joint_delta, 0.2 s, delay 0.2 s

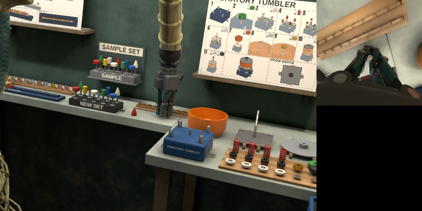R joints 118 20 29 102 117 40 -129, 734 -137 26, -1 0 -100, 5 -100 -1, 13. Torso joints 718. Camera -31 -1448 520, 47 83 -30, 88 -47 8

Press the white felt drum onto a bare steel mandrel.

R519501501510512508496487
